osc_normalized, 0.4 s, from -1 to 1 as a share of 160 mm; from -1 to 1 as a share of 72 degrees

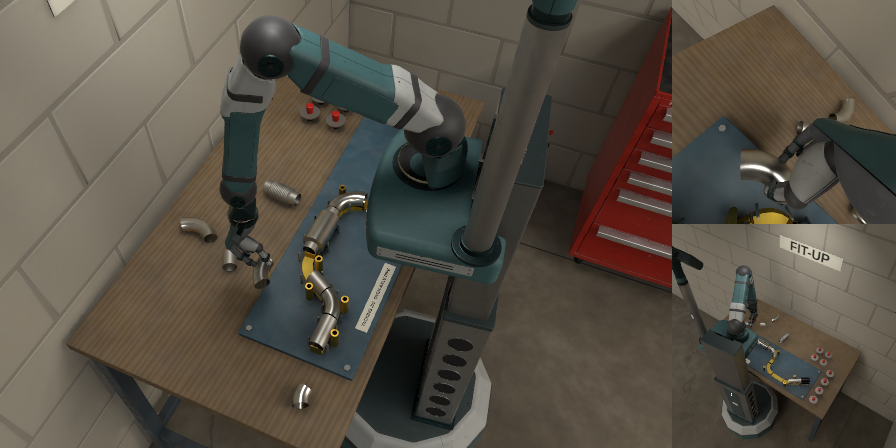R 393 140 970, -59 7 -80, 80 -9 -60, 18, tips 15 23 124, 16 68 125, 6 45 63. Base. Camera 14 849 2162, 16 -58 -80, -96 -27 0

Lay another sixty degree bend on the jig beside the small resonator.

[-0.336, -0.404, -0.020, -0.002, 0.005, 0.139, 0.94, 0.000, 0.000, 0.000, 0.000, 0.000, 0.000, 0.000, 0.000, 0.000, 0.000, 0.000, 0.000]
